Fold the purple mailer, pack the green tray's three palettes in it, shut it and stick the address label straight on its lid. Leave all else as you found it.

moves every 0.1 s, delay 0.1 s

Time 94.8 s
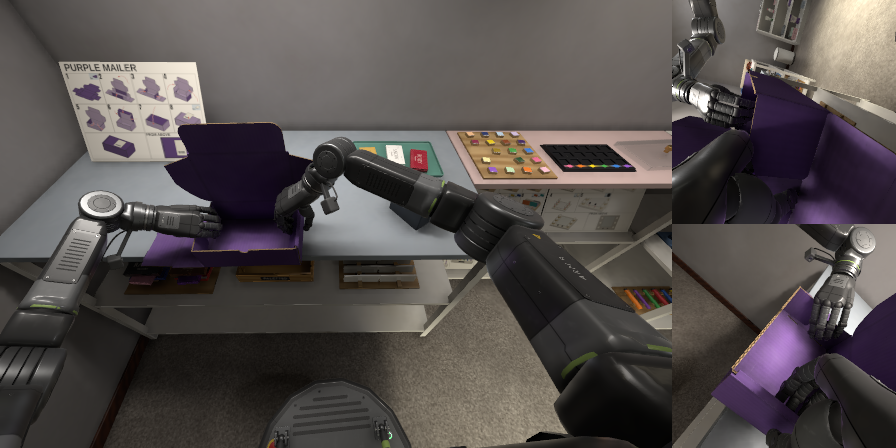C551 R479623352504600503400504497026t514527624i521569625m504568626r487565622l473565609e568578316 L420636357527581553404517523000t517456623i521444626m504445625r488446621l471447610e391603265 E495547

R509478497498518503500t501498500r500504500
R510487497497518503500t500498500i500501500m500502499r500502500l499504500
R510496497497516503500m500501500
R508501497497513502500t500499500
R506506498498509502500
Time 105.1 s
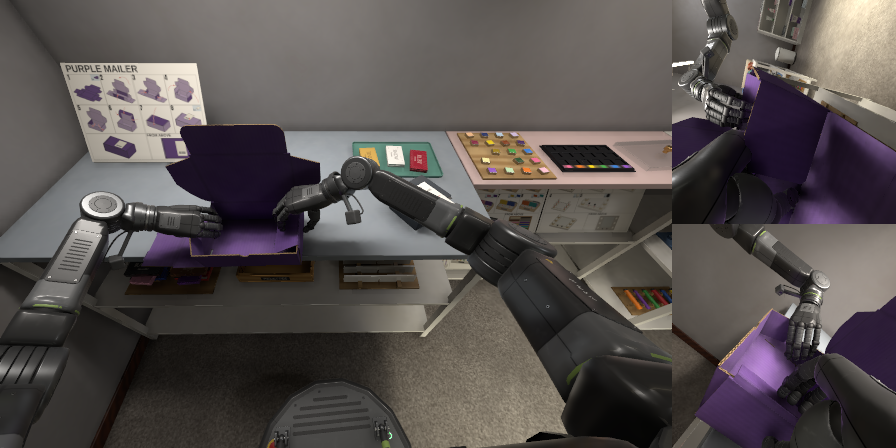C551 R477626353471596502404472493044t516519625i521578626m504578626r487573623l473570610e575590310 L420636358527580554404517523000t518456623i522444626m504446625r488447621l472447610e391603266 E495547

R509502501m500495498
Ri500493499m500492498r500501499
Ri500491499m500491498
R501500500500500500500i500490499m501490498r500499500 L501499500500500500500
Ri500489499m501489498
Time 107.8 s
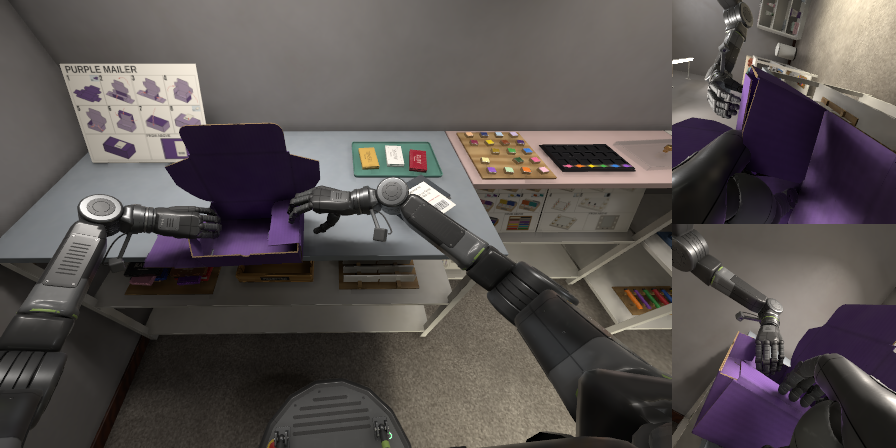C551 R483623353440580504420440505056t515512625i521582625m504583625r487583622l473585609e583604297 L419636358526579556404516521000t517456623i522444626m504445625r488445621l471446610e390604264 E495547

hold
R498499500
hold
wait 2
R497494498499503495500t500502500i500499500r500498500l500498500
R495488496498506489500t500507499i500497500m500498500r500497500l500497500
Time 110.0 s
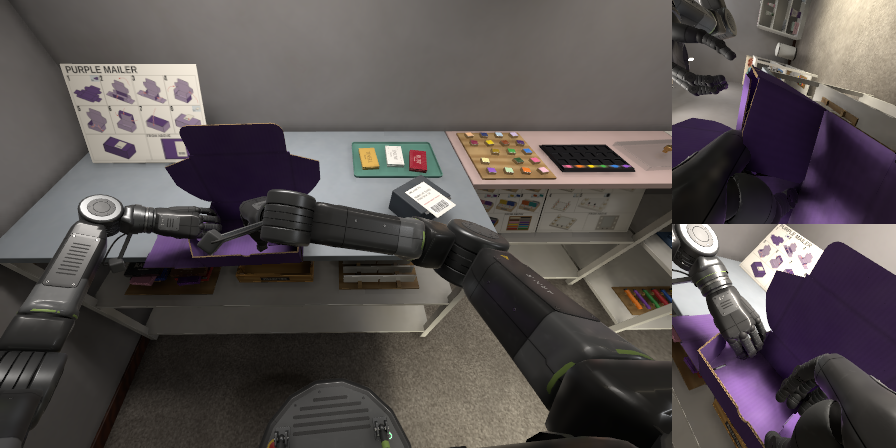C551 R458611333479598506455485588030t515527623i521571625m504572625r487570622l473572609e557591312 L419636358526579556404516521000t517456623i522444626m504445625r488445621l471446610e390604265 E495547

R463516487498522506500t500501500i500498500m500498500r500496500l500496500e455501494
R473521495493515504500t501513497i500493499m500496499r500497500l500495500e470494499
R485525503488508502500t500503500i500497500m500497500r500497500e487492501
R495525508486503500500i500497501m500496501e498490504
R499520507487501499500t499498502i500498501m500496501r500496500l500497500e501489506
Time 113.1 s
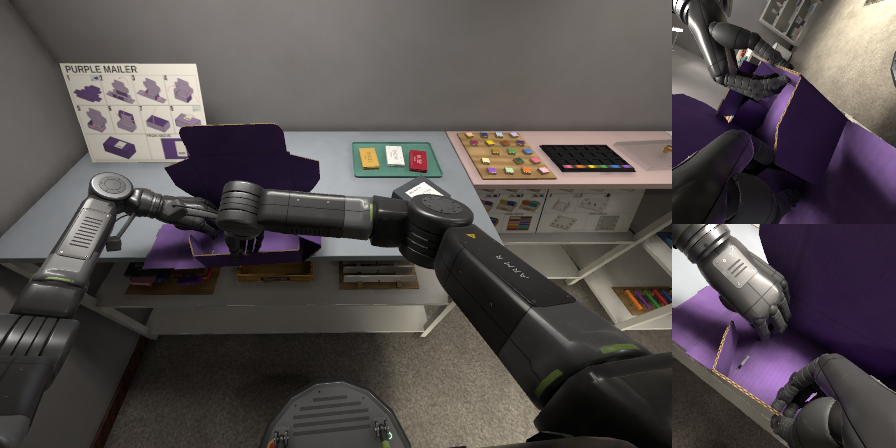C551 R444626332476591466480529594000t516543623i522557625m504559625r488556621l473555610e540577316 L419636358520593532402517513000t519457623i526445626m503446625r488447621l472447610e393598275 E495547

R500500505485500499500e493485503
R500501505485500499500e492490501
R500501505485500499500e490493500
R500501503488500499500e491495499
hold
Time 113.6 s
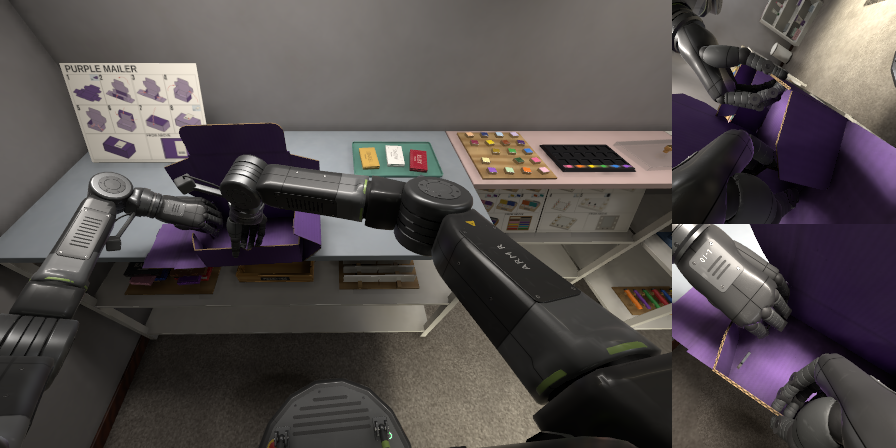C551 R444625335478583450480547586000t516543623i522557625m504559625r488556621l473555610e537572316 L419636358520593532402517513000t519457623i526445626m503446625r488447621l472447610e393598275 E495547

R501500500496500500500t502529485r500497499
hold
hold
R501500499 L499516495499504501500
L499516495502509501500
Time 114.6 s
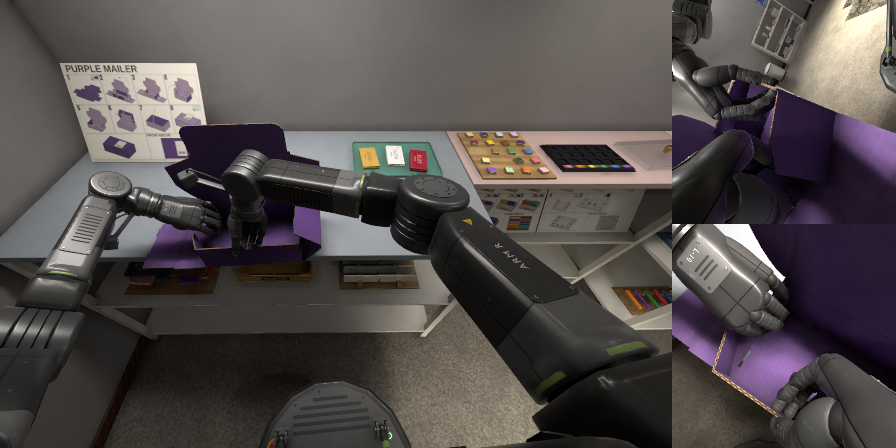C551 R444625335478581446480551584001t516541623i522557625m504559624r488556621l473555610e536572316 L419636359529589536407518531000t520457623i526444627m503448625r488449620l473450609e395596278 E495547

L500517494509505499500
L500518494511503498500
L500518495511503498500
L500518496507503499500
hold
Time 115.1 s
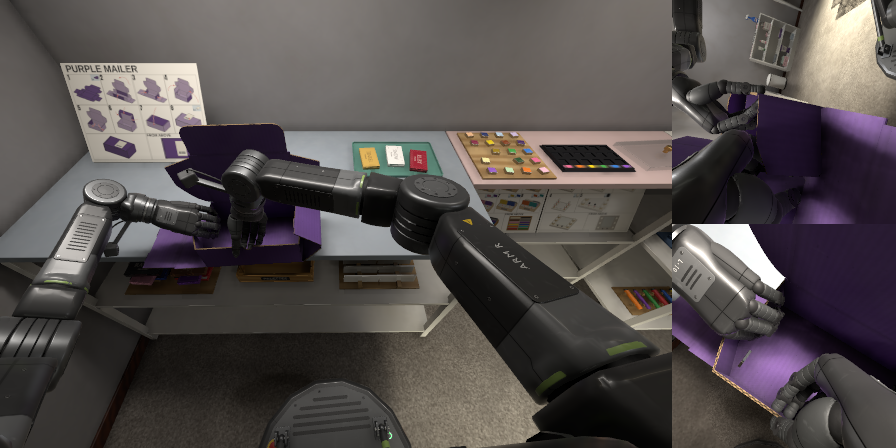C551 R444625336478581446480551584002t516542623i522557625m504559624r488557621l473555610e536572317 L419636358536580549410516540000t520458623i526444627m504449624r488449620l473450609e394600274 E495547

hold
L501518498500498502500
L501518497500495502500
L501518497500493502500
L501518497500493502500
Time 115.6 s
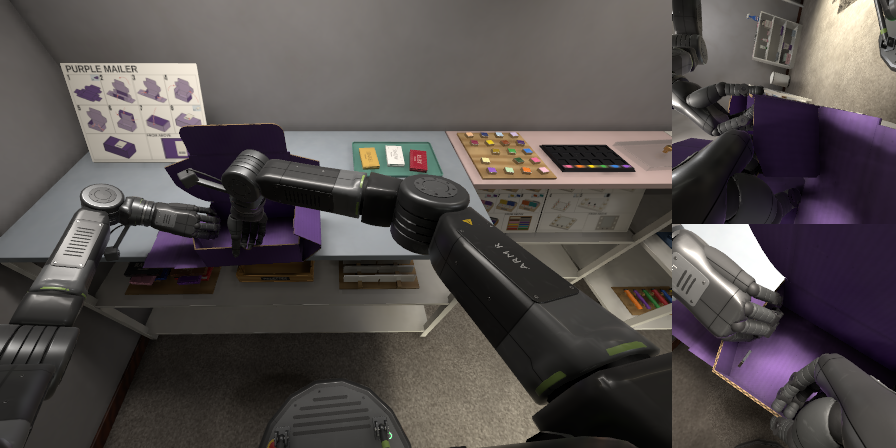C551 R444625335478581446480551584002t516542623i522557625m504559624r488557621l473555610e536572317 L419636358535579551409517537000t520458623i526444627m503448625r488449620l473449609e393601272 E495547

L501518497500493502500
Rt502528486i498485494m500489496 L501518497500493502500
hold
L500518498500498502500
hold
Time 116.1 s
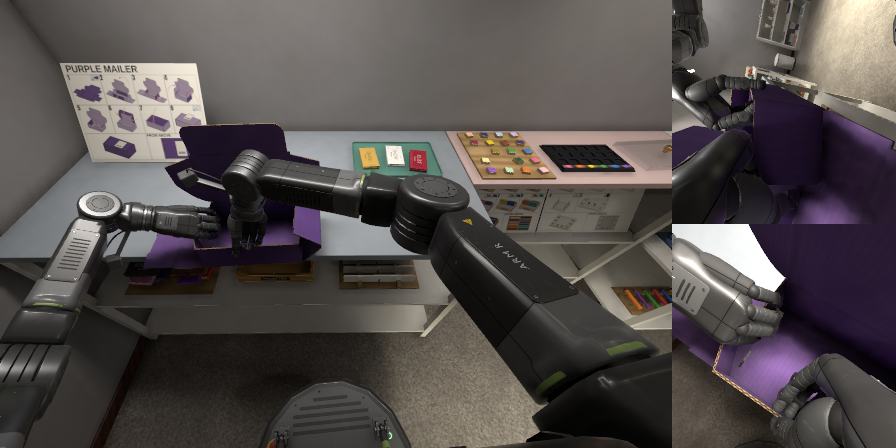C551 R444625335478581446480551584002t515542623i520557625m504559624r488557621l473555610e536572317 L419636358530578554405517527000t518458624i526445626m503448625r488448621l471448610e391603267 E495547

hold
Re498507498
Re497516495
Re495526491
Re493530488
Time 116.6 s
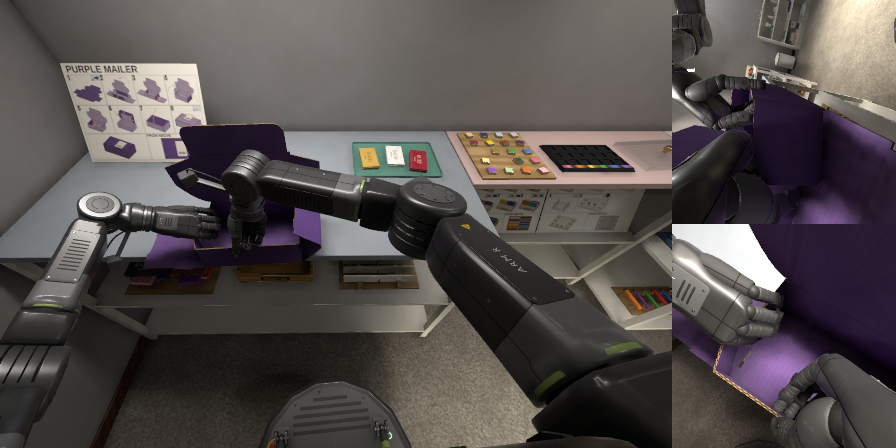C551 R444625335478581446480551584002t515542623i520557625m503559625r488557621l473555610e535574316 L419636358530578555405517527000t518458624i526445626m503447625r488448621l471448610e391603267 E495547

R501500500e490530486
Re489528485
Re487526483
Re485524482
Re484521482
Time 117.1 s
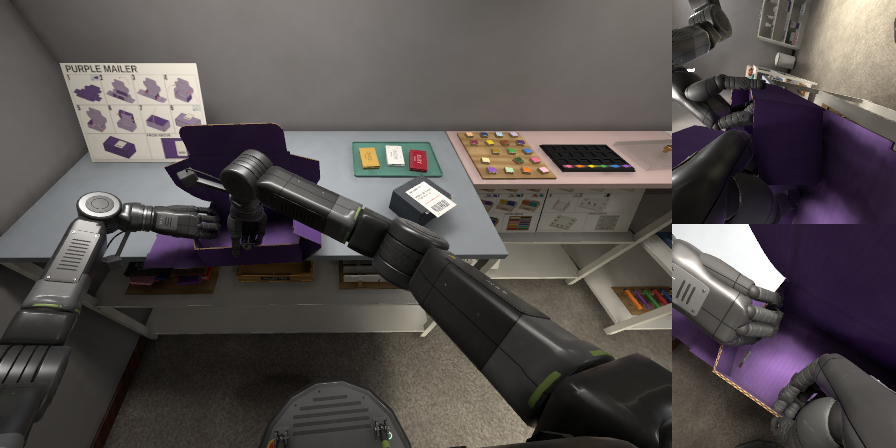C551 R444625335478581446480551584002t515542623i520557625m503559625r488557621l473555610e530590308 L419636358530578555405517527000t518458624i526445626m503447625r488448621l471448610e391603267 E495547

hold
Re493506493
Rm501488495
hold
hold
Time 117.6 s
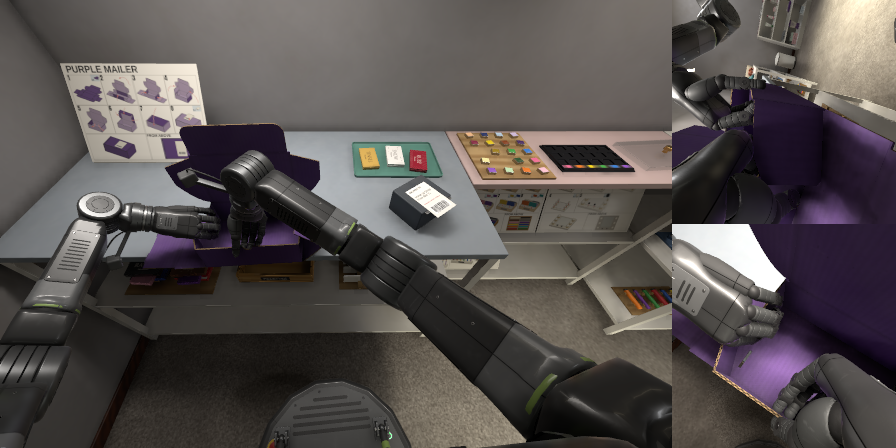C551 R444625335478581446480551584002t515542623i520557625m503559625r488557621l473555610e527594304 L419636358530578555405517527000t518458624i526445626m503447625r488448621l471448610e391603267 E495547

R500500501500500500500
hold
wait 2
R501500500498500500500t501517493i500491497m501493497r500498499
R502500499500500500500t500503499i500498500m500499500r500499500e505498503
R502499499502501500500t500499500i500501500m500501500r500501500l500501500e508498505
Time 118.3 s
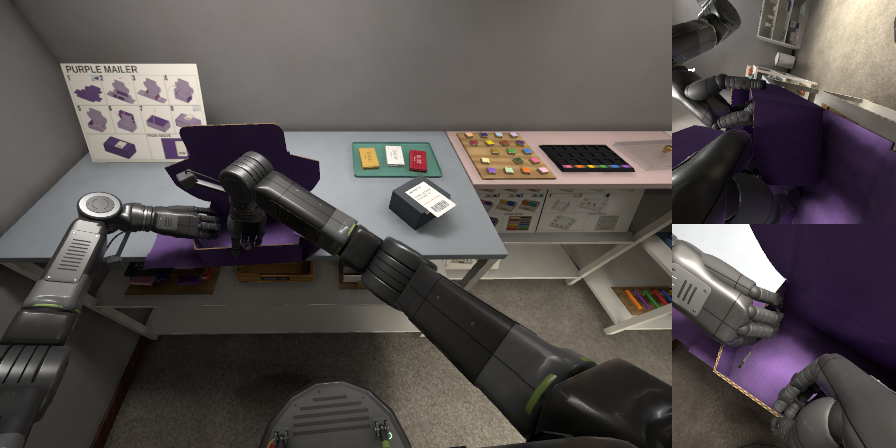C551 R444625336478582447480549585002t515541623i520557625m503559625r488556621l473555610e528594305 L419636358530578555405517527000t518458624i526445626m503447625r488448621l471448610e391603267 E495547

R502499499504501500500e509498505
R502499500506500500500m500501500r500501500l500502500e509499505
R501498500507500500500l500501500
R501492499511500501500t500498499i500504500m500505500r500505500l500505500e512495508
R500484498515500501500t500495499i500503500m500503500r500503500l500505500e516489512
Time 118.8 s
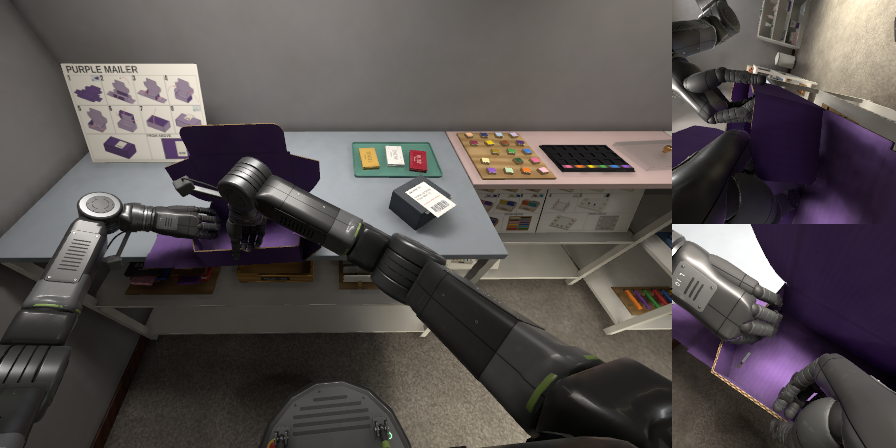C551 R444625335477587456481540590006t515538624i520559625m503560625r488558621l473557610e533594307 L419636358530578555405517527000t518458624i526445626m503448625r488448621l471448610e391603267 E495547

R501475497520500502500t500488499i500509500m500508500r500508500l499511500e518480517
R503472497523499502500t500492500i500503500m500502500r500503500l500506500e518473518
R512473497522494501500t500489500i501507500m500507500r500508500l500508500e526468520
R522478498520488499500t500496501m501504500r500505500e533472518
R530482499517483498500t500493501i501508501m501508501r500509500l500509499e540481514
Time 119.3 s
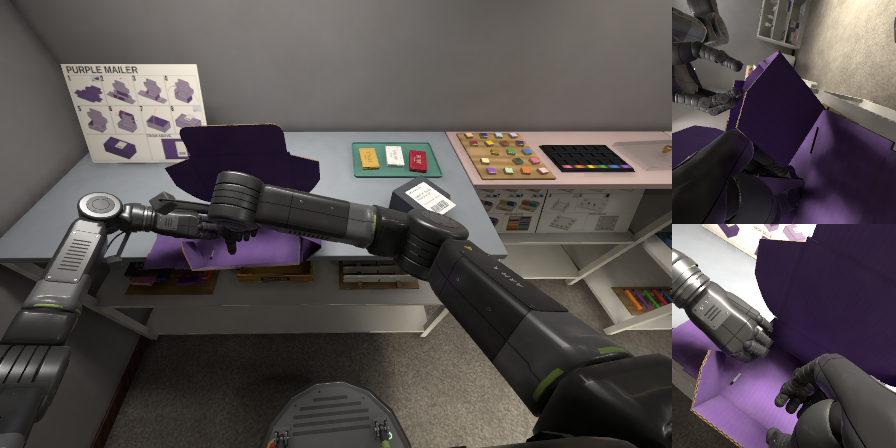C551 R447614334476596488476506597027t515526624i521567625m503568625r488567621l473568610e544581316 L419636358530578555405517527000t518458624i526445626m503448625r488448621l471448610e392603267 E495547

R534484500516481497500t500498501i500503501m500503501r500504500l500505499e544487509
R535487503513479497500t500494500i500506500m500506500r500507500l500507500e547489505
R534490507511478497500t500498500i500501500m500501500r500502500l500502500
R533495513508476497500t500493500i500507500m500505500r500506500l500506500
R532497517506475497500t501498500i500502500m500501500r500501500l500501500
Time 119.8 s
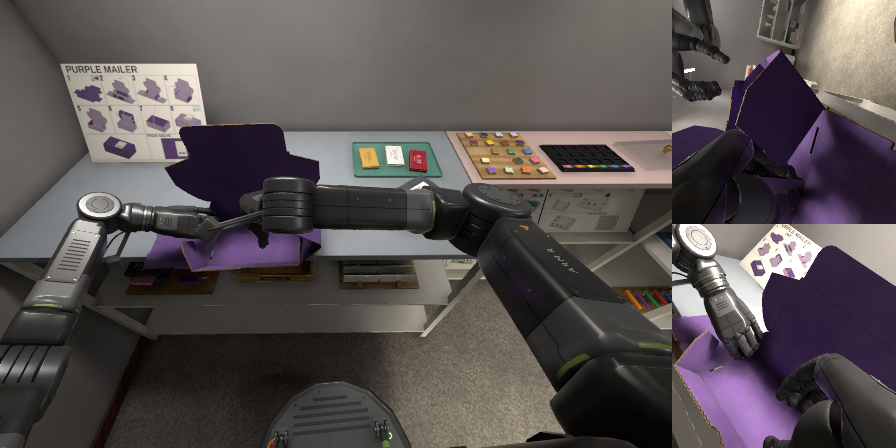C551 R464607335482598505444485582040t514520624i521574626m504575625r488575621l473577609e567576318 L419636358530578555405517527000t518458624i526445626m503448625r488448621l471448610e391603267 E495547

R532499520505475497500t501493500i500507500m500506500r500507500l500506500
R531500520504475499500t500499500i500501500m500501500r500501500l500501500
R529504520505476503500t500494500i500506500m500506500r500507500l500504500
R527507519506477508500t500498500i500501500m500501500r500501500
R524512518506480511500t500493500i500507500m500507500r500507500l500507500e534504484
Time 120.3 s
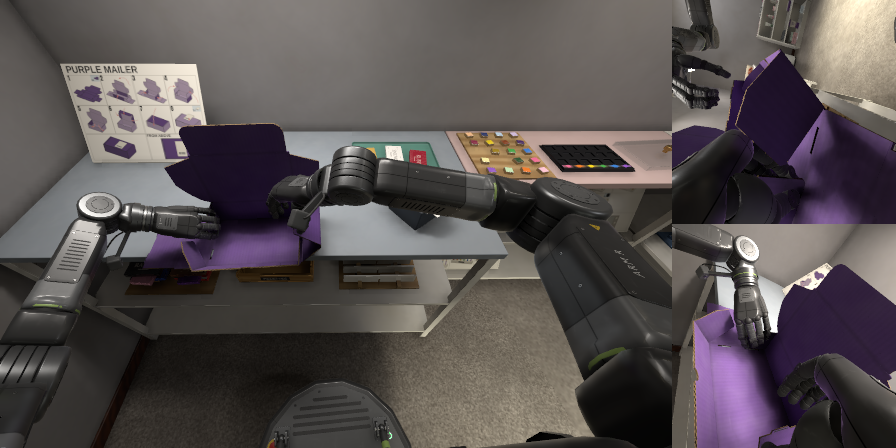C551 R479607344480598507416479550052t515513624i521581626m504581625r488581621l473582609e587572313 L419636358530578555405517527000t518458624i526445626m503448625r488448621l471448610e391603267 E495547

R522512518506481512500t500499500i500501500m500501500r500501500l500503500
R520512518506482513500t500494500i500506500m500506500r500506500l500505500
R519512518506483513500t500494500i500506500m500506500r500506500e511531483
R515515516506484513500e500544482
R506519512505485513500r500503500l500502499
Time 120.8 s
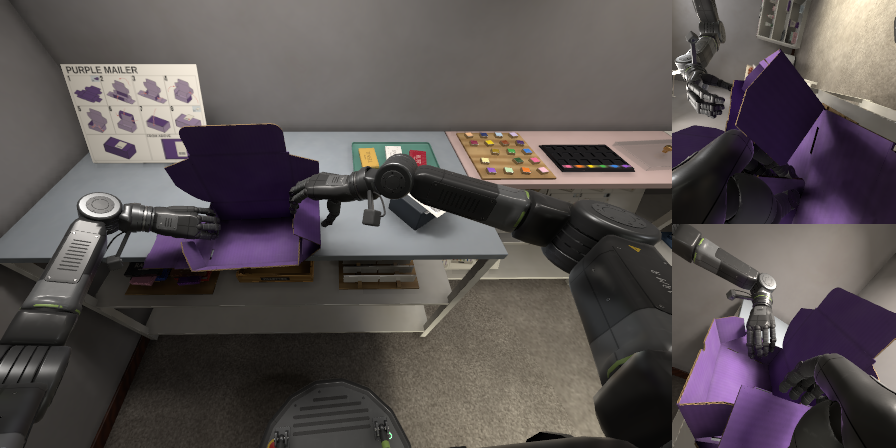C551 R489612352458590507412457520067t515506624i521588626m504588625r487589621l473590609e596583305 L419636358529578555405517527000t518458624i526445626m503448625r488448621l471448610e391603267 E495547

R496521508503488513500
R489522505502491512500
R488517502501495509500l499503499
R492510501
R497505501500499501500
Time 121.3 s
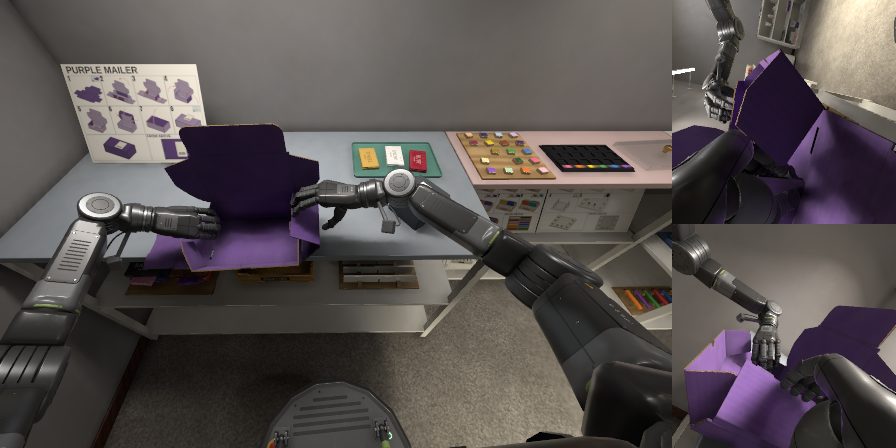C551 R486621355440580503420440504072t515504624i521591626m504592625r487590621l473589609e587598301 L419636358529578555405517527000t518458624i526445626m503448625r488448621l471448610e391603267 E495547

Rm500497500
R499502501i500498499
Rm500496500
Re498504499
Rm500495500e494510496
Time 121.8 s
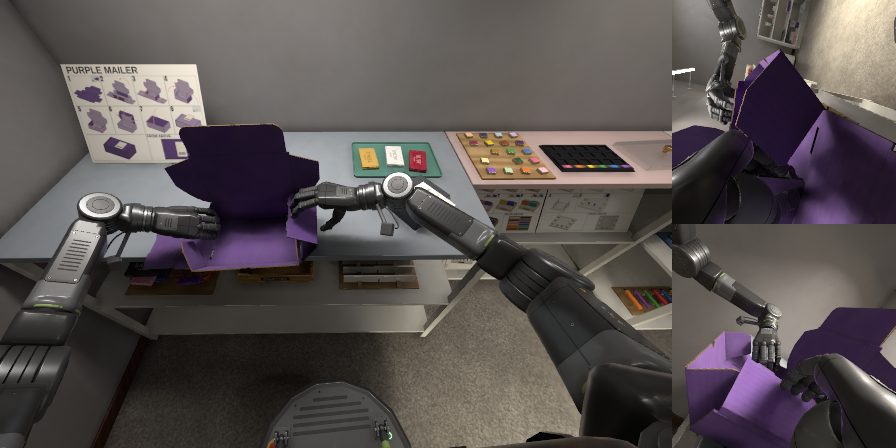C551 R486621355439579503421439504071t515504624i521589625m504592625r487590621l473590609e587598301 L419636358529578555405517527000t518458624i526446626m503448625r488448621l471448610e391603267 E495547

Re490515493
Ri500501501e488517492
Rm500496500e490513494
hold
Rm501496500
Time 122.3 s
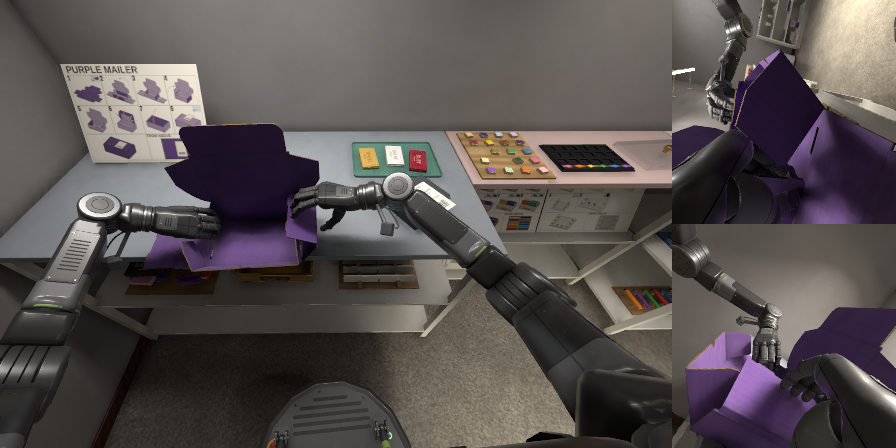C551 R486621355439579503421439504071t515504624i521590626m504590625r487590621l473590609e583605298 L419636358529578555405517527000t518458624i526446626m503448625r488448621l471448610e391603267 E495547

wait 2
R500489499t500501500i500501500m500499500r500499500l500501500 L500517499493499503500
R499477495501500498500t500507500i500498500m500498500r500497500l500499500 L500516499487498505500
R489470489502501494500t501517500i500493500m500497500 L500516499483497505500
R477475482504502489500t501519499i500491500m500495500r500497500l500498500 L500515499482497505500
R465479477505502486500t500498500i500499500m500498500 L500515498482497505500
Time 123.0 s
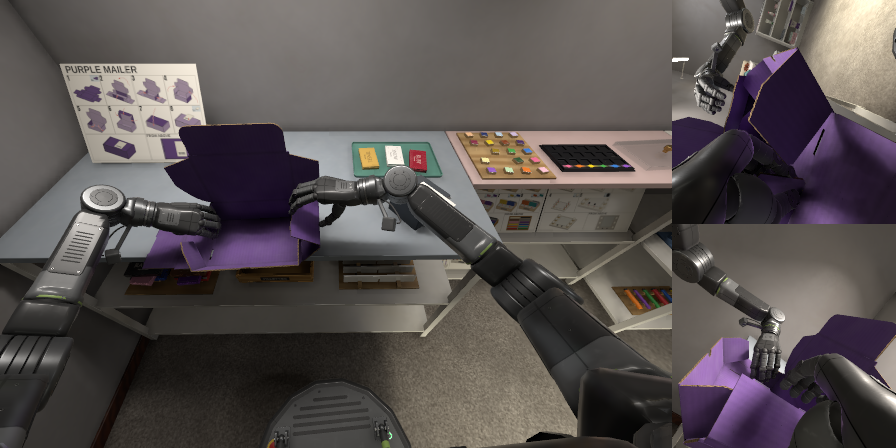C551 R485614353442581504419442503063t515510625i521588626m504588625r488588621l473589609e585602299 L419636358526585545404517522000t518458624i526446626m503448625r488448621l472448609e391601270 E495547

R460482474506503485500t500493500i500502500 L500514497481497505500
R458483473506503485500i500503500 L500514496481497505500
R457484473506503484500t500497500i500499500m500499500r500498500l500499500 L500513496481497504500
R453488476507502484500i500497500m500498500r500497500l500498500 L500513495487498503500
R447493479508501485500t500501500i500499500m500497500l500497500
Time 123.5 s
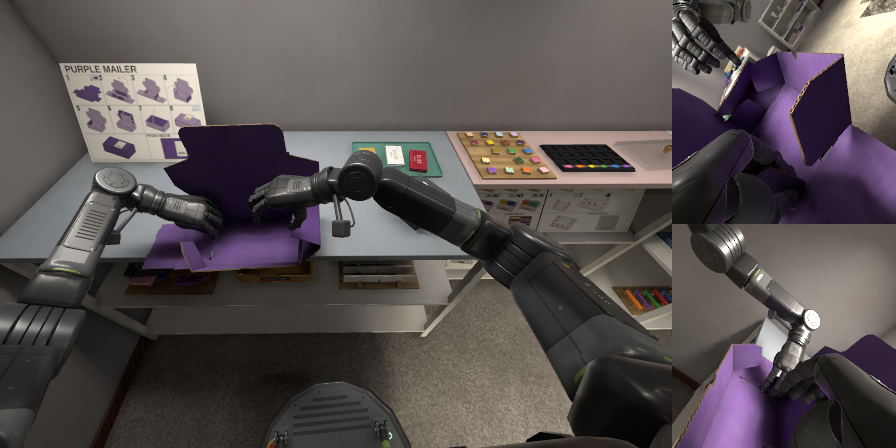C551 R465605339467593515406466503059t515511625i521585626m504585625r488586621l473587609e572587312 L419636358518596520402516511000t517457623i526445626m503447625r488448621l472448609e395595280 E495547

R440501484508500486500t500502500i500501500m500499500r500498500
R435507487508499487500t500510500i500498500m500498500r500497500l499497500
R431510489508498487500t500502500i500496500m500498500e423470504
R432512490508498487500t500507499m500497499e425455500
R441514492508498489500t500497500m500498500e432454494
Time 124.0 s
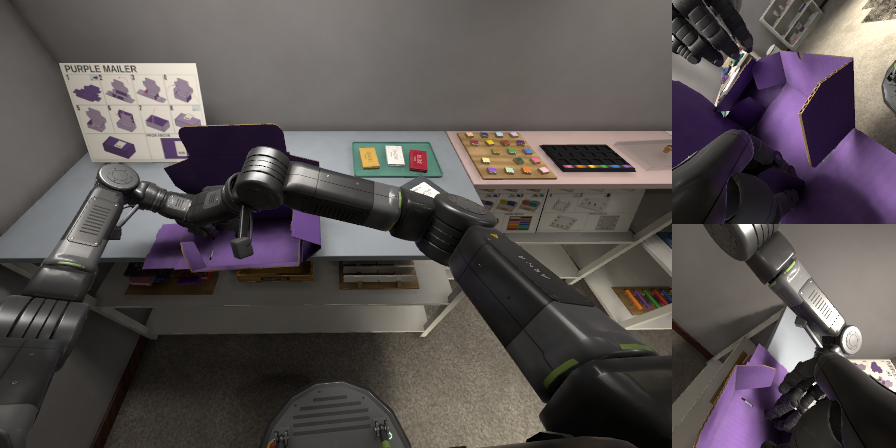C551 R436608333490596527401490499051t515516625i521582626m504582625r488582621l472583609e537573316 L419637358518597519402516510000t517457623i526445626m503447625r488447621l472448609e396595280 E495547

R454518494507499492500e444472487
R472523497504499496500e465494487
R487527499
R496527501
R499523500
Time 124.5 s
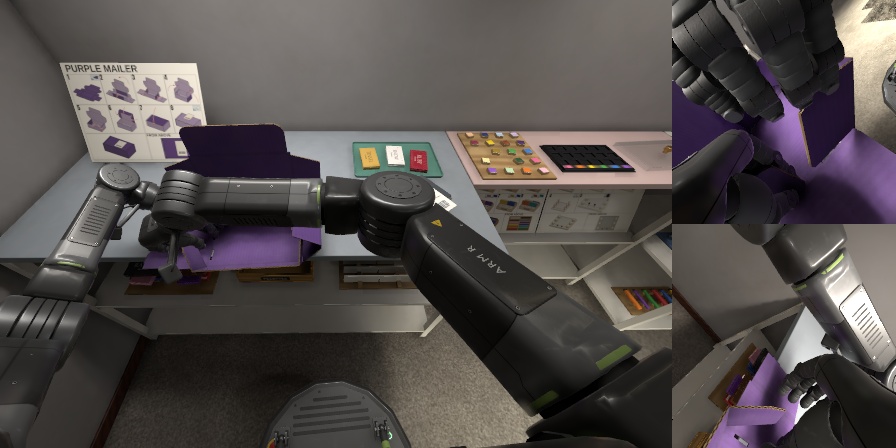C551 R419618332499594534400501496052t515514625i521581626m504580625r488581621l472583609e521569311 L420637358518597519402516510000t517457623i526445626m503447625r488447621l472448609e396595280 E495547

R506513500
R515506500
R523500501
R527499501
R526497502
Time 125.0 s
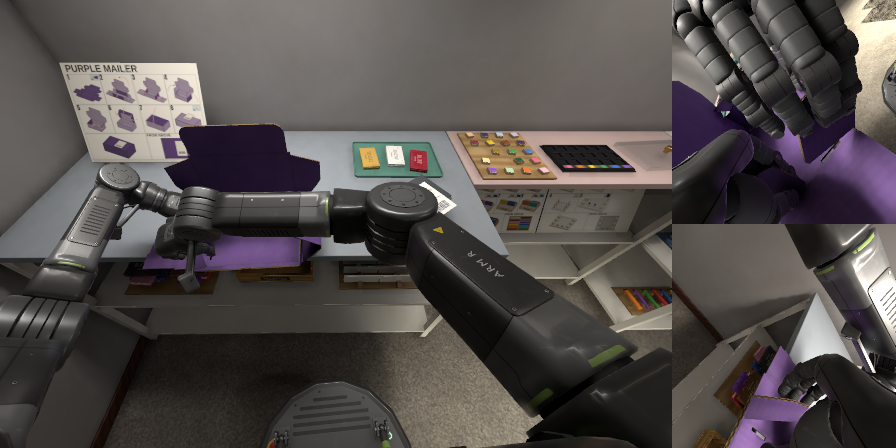C551 R425623332499594535400500496052t515514625i521581626m504580625r488581621l472583609e529572314 L420637358518597519402516510000t517457623i526445626m503447625r488447621l472448609e396595280 E495547

R522494502
R513485501
R504477500e503485504
R499475499i500499499
R499478498500501500500t500501500i500498500m500499500r500498500l500498500
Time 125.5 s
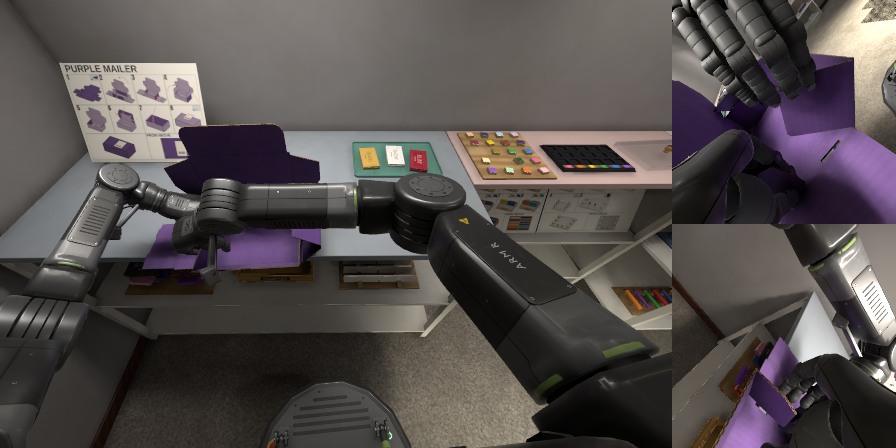C551 R432617333498594534400500496052t515514625i521581626m504580625r488581621l472583609e534568316 L419637358518597519402516510000t517457623i526445626m503447625r488447621l472448610e396595280 E495547

R503486496499506503500t500505500i500498500
R508493494498513507500t500502500i500498500m500498500l500497500
R513497491497519511500t500505500i500497500r500498500
R515498488497522513500t500512498i500493499m500496499r500496500l500497500
R517497488497523514500t500500499i500499500m499500500
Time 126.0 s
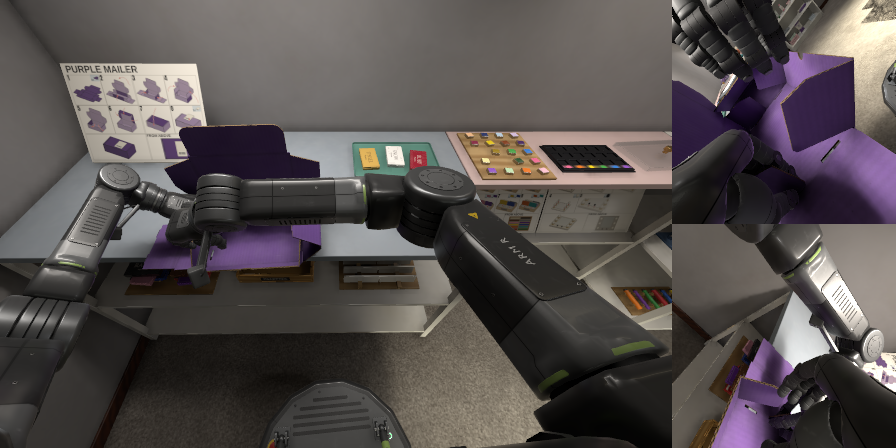C551 R435612330495594532402490515045t515518625i521577625m504578625r488579622l472580609e540572317 L419637358518597519402516510000t517457623i526445626m503447625r488447621l472448609e396595280 E495547

R516497488497524515500t500506499i500496500m500497500r500496500l500497500
R516497488497524515500t500496501i500500501m500499501r500498500
R516498487497524515500t500502500i500498500m500499500r500497500l500497500e508528492
R516502489497524514500t500510498i500494499m500497499e506528490
R516506490497524514500t500502500i500497500m500495500r500497500l500497500e503530487
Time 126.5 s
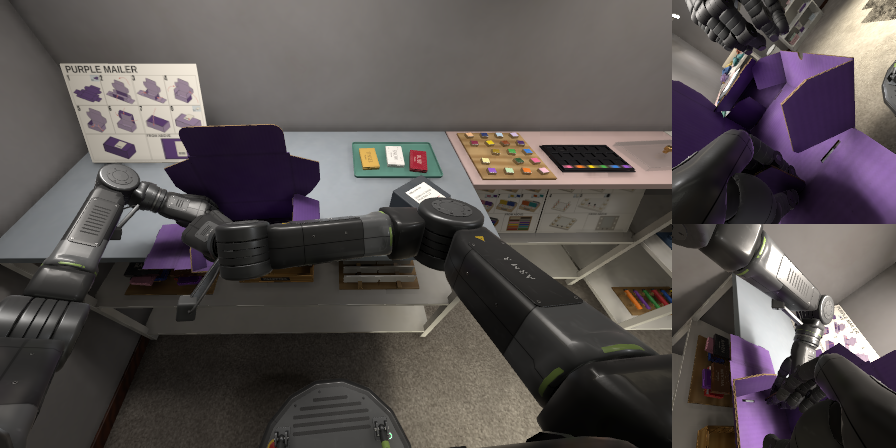C551 R442611324484593532421468553038t515522624i521573626m504576625r488574622l472576609e546585314 L419636358518597519402516510000t517457623i526445626m503447625r488447621l472448609e396595280 E495547

R515509491497523514500t500504500i500496500m500498500e501531484
R515510490497523514500t500496501i500499500r500498500l500497500e499531483
R516510490497524514500m499500500r500498500e497530481
R515510490497524513500t500504499i500497499m500497499r500497500l500498500
R513509492498521512500t500500501i500499500m500498500r500498500
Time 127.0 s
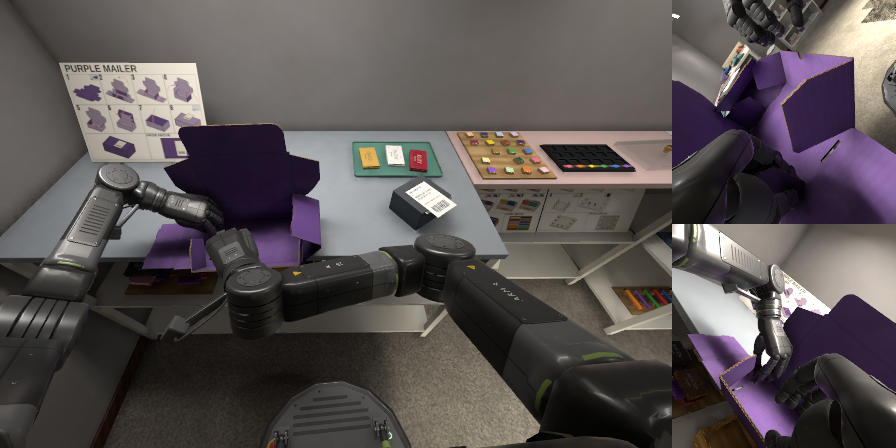C551 R449615320474590535458457580031t515525624i521569625m504573625r488570621l472572609e546600305 L419636358518597519402516510000t517457623i526445626m503447625r488447621l472448610e396595280 E495547

R511508493498517510500t500502500m501500500l500499500
R507504496499510506500t501509498i500495499m500498500
Rt500499500i500501500m500500501
Rt500506499i500498500m500498500
Rt499494501i500503501m500498500
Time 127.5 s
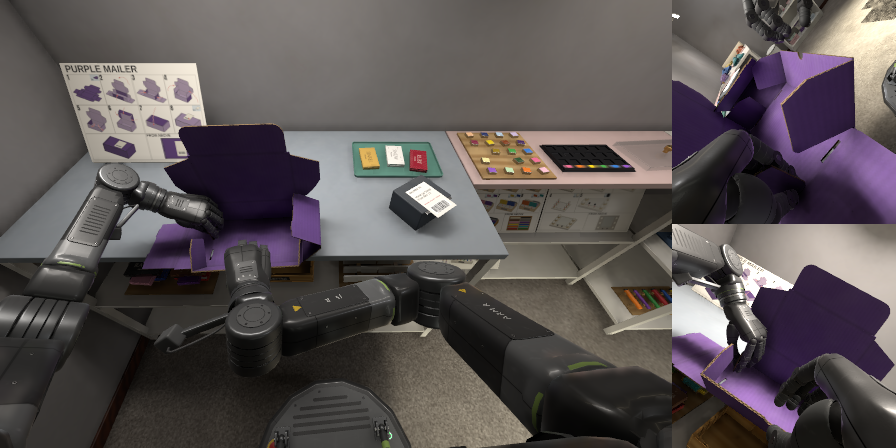C551 R453618318471588539480455587023t516530623i521566625m504570625r488569621l472571609e545606301 L419637358518597519402516510000t517457623i526445626m503447625r488447621l472448610e396595280 E495547

Rm500498500
hold
Ri500501500
R502499499
hold
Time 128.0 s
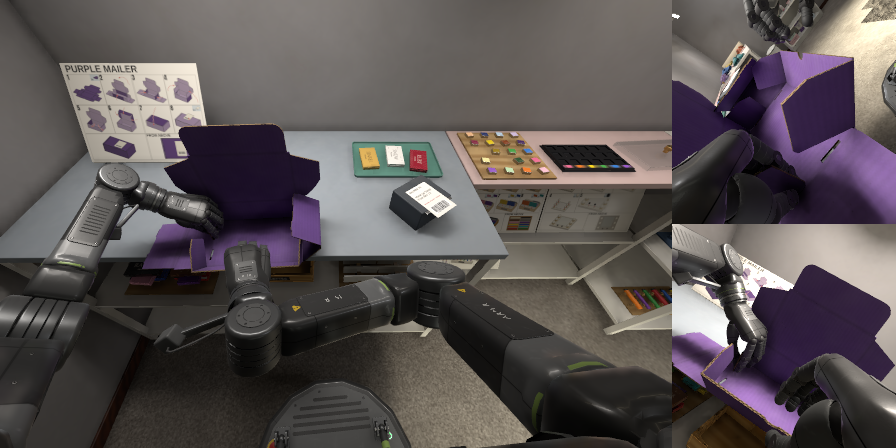C551 R453618318471588539480455587027t515526624i521568625m504569625r488569621l472571609e545606301 L419637358518597519402516510000t517457623i526445626m503447625r488447621l472448610e396595280 E495547

hold
hold
R500506505498500500500t500501501i500499500m500498500r500498500l500498500 L500512494500501504500
R499512509497501500500t501504500i500498500r500497500l500496500 L501512494503502508500
R498518514496501500500t500501500m500498500r500498500l500498500e504501500 L501512494505502510500
R497520515495501500500t500504500r500498500l500497500 L500512494505503510500
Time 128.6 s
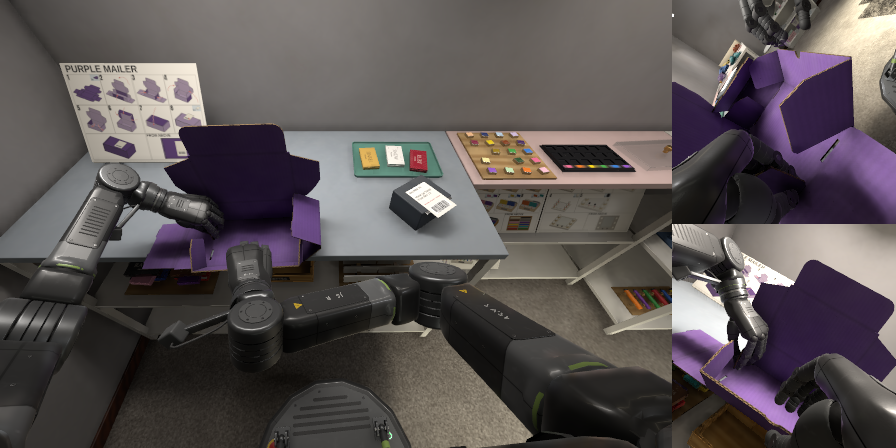C551 R453621320472589537480457588024t515528624i521567625m504567625r488567621l472569609e546607300 L419636358513597522401510512000t517458623i526445626m503447625r488448621l472449609e394596278 E495547

R498519515495500499500t501511497i500494499m500497499 L500513495506503510500
R498516512495500499500t500504500i500496500m500495500r500496500l500496500 L500513495506503510500
R499509508495500500500t500505499i500497500m500497500 L499513496507503511500
R499503504493500500500t499496502i500500501r500498500l500498500 L498513496506503510500
R500499502493500500500t500501501i500496500m500495500r500495500l500495500 L497514497504502508500
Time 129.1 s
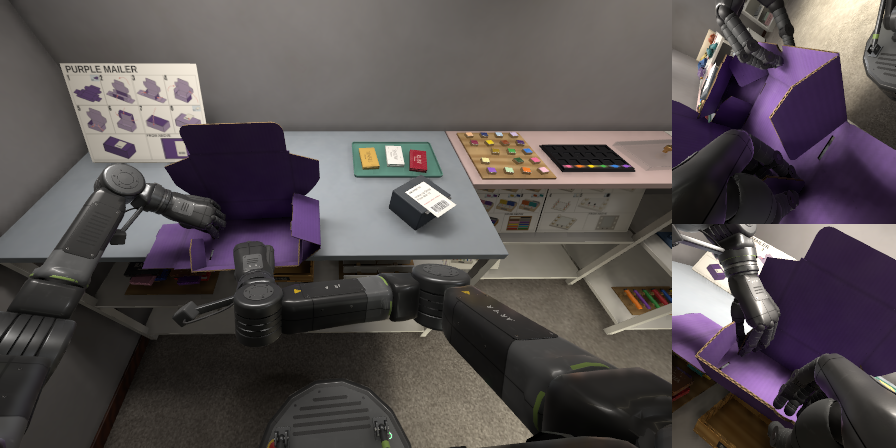C551 R452628326473592529481465592013t515534623i521562625m504563625r488563621l472565609e547607300 L420636358501594534401495516000t517459624i527445626m504449624r488449620l473450609e391597274 E495547

R500499502493500500500t500501501
R500500502492500500500t500504500i500494500m500495500r500495500l500495500 L496514498
R499501502492500499500t500505500i500495500m500495500r500495500l500495500
R499500502492500499500t500505500i500495500m500495500r500495500l500495500
R499500502493500499500t500504500i500494500m500495500r500495500l500495500e499496503
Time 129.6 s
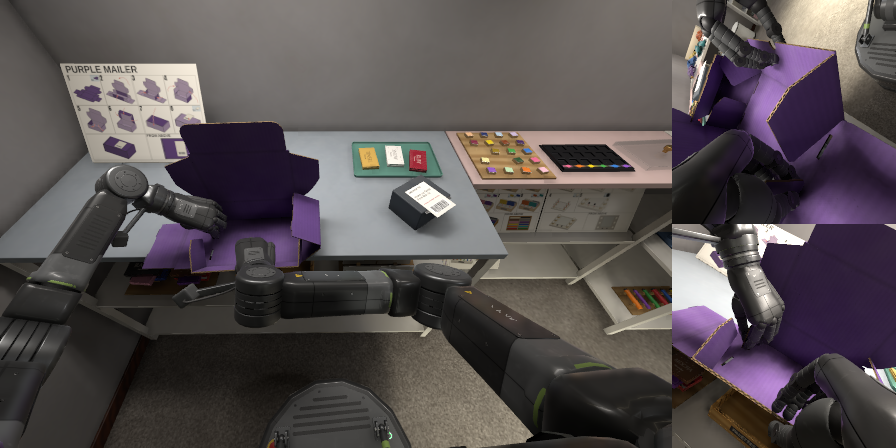C551 R452628326473595518480476595006t515536624i521557626m504557625r488557622l472559609e547607300 L420636358498593536402492516000t517459624i527445626m504449624r488449620l473450609e391597273 E495547

R500500501495500500500t501507498i500497499m500499499r500495500l500495500
R500500501t502520492i499491496m500496497
Rt504532484i499486492m500493495r500496498
Rt504533483i499485493m501491496r501494497
Ri498484492m501489495l500499500
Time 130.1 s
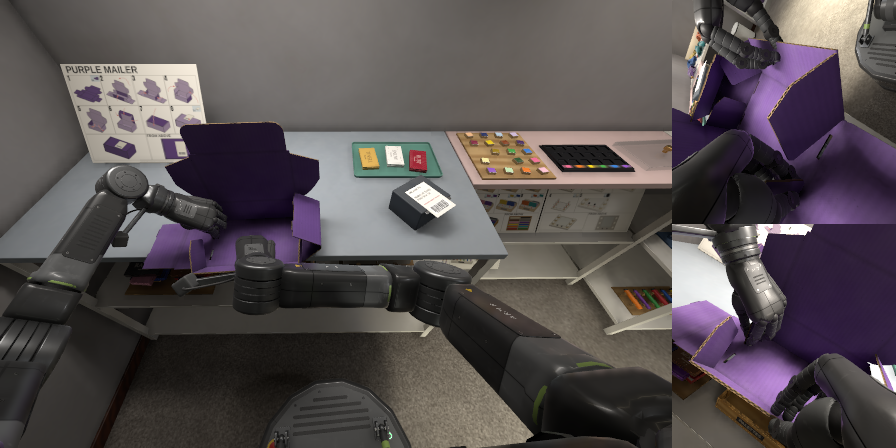C551 R451628326473596512480482596000t516539624i522553625m504556625r487553622l472552609e546606301 L420636358499593536402492516000t517459624i527445626m504449624r488449620l473450609e391597273 E495547

Ri497484493
Rt503531484
hold
R500501501496500499500
R500500504490500499500
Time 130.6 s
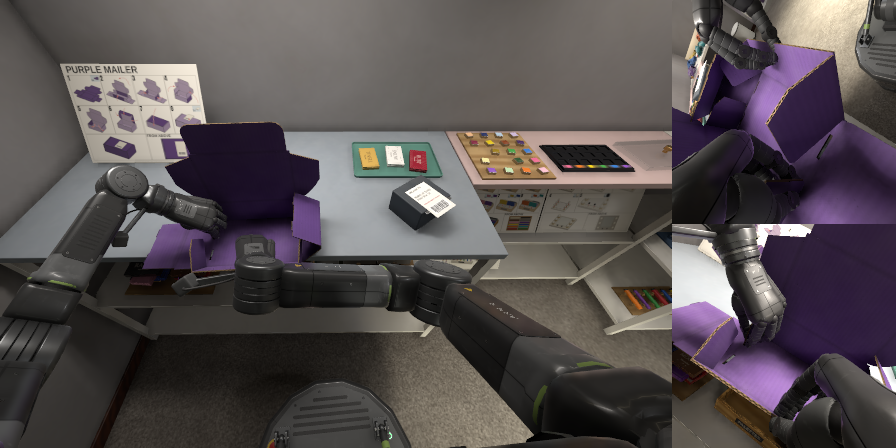C551 R451628326474596511480483596000t516539624i517553624m504555625r487553622l472551609e546606302 L420636358498593536402492516000t517459624i527445626m504449624r488449620l473450609e391597273 E495547

R499498508484501499500
R499498510479501499500e494490507
R499498511477500498500t502531484i503484493e495481514
R499498512476500498500e498473519
R499499513475500499500e498469520
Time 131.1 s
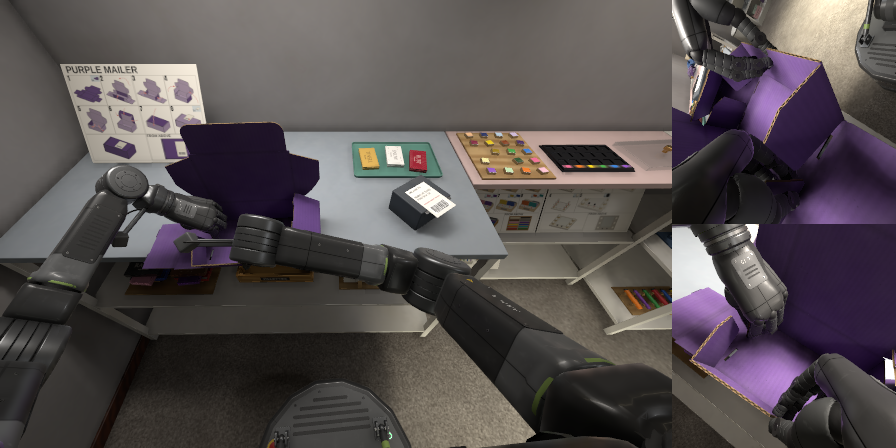C551 R451626329476596486479509597001t516538624i520552625m504555625r488553622l472551609e544601305 L420636358498593536402492516000t517459624i527445626m504449624r488449620l473450609e391597273 E495547

R499500514475501499500i498488494e497468519
R499500514477501498500t501534483i497489495m500491496r501495498e495471515
R499501512480500498500e493476511
R500501509485500499500e494483507
hold
